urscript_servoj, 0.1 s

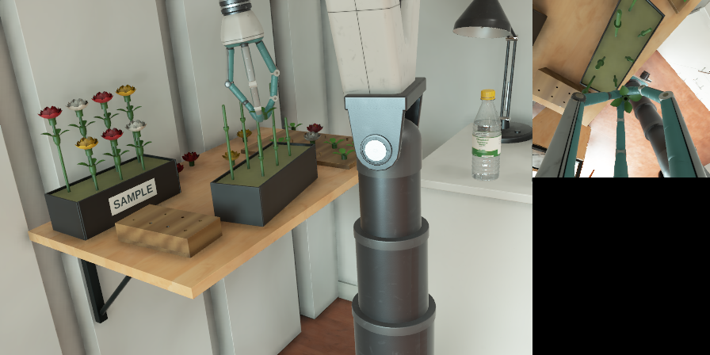R joints 107 52 -115 128 -83 77 72, 305 -154 211, -12 0 -99, -99 0 12, 7, tips 0 -4 199, 12 6 199, -10 5 199. Torso joints 505. Base. Camera -235 845 498, 45 -82 -35, -89 -44 -10
servoj([1.8600, 0.9135, -1.9990, 2.2395, -1.4404, 1.3498, 1.2582])
rq_move(245)
set_thumb([0.000, -0.004, 0.199])
set_index([0.012, 0.006, 0.199])
set_middle([-0.010, 0.005, 0.199])
set_torso([0.505])
set_base([0.000, 0.000, 0.0000])

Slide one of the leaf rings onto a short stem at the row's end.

servoj([1.8388, 0.9009, -2.0058, 2.2105, -1.4564, 1.3370, 1.2440])
rq_move(255)
set_thumb([0.000, -0.003, 0.198])
set_index([0.007, 0.005, 0.198])
set_middle([-0.006, 0.004, 0.198])
set_base([0.000, 0.000, -0.0002])
